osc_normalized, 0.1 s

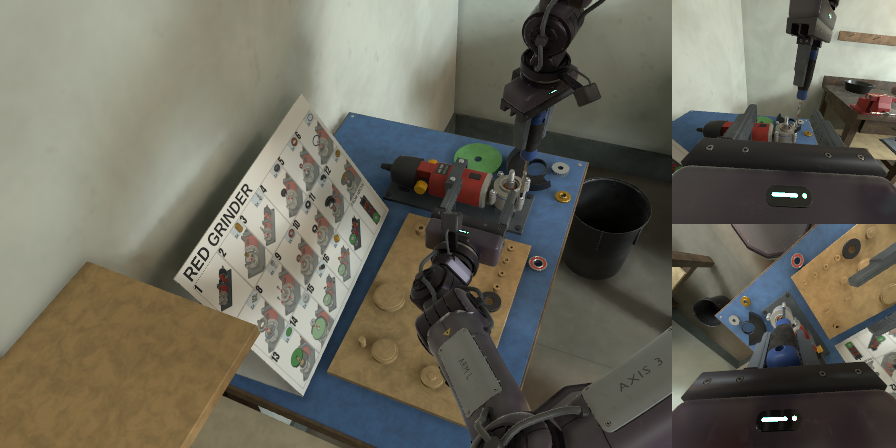R 372 -174 222, 3 -4 -100, 52 85 -1, 33. L 412 -53 192, 0 -100 1, -100 0 0, 75. Base. Camera 269 607 898, 36 -55 -75, -90 -43 -12

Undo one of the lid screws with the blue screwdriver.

[0.002, 0.000, 0.024, -0.001, 0.002, -0.208, 0.99, 0.002, 0.000, -0.001, 0.000, 0.000, 0.000, -0.37, 0.000, 0.000, 0.000]
